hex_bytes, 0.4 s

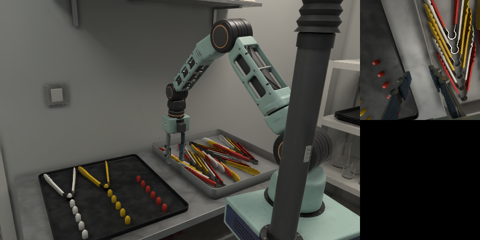R -6 511 1065, 0 100 1, 86 0 52, 50. Base. Camera 614, 1 31 95, 100 -3 0

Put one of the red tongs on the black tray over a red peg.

737CE580A8088047F1A3C800800800
